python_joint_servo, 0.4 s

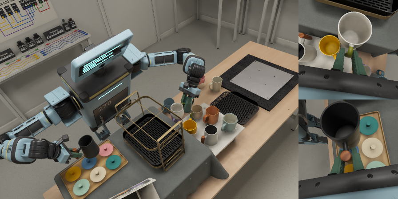R joints 118 96 -77 127 -50 87 -54, 305 -336 353, -2 55 -83, 100 1 -1, 18. L joints 90 64 -53 107 -69 85 -48, 460 259 308, 0 -57 -82, -100 0 -1, 19. Torso joints 446. Base. Camera 1076 -361 1237, -60 39 -69, 66 73 -16
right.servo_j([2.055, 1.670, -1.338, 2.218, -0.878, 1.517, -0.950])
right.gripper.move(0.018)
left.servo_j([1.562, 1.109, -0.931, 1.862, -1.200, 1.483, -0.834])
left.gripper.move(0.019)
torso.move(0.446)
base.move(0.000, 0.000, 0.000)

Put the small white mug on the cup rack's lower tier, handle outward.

right.servo_j([2.022, 1.302, -1.352, 2.008, -0.990, 1.426, -0.827])
right.gripper.move(0.000)
left.servo_j([1.710, 0.849, -0.957, 1.532, -1.276, 1.602, -0.854])
left.gripper.move(0.000)
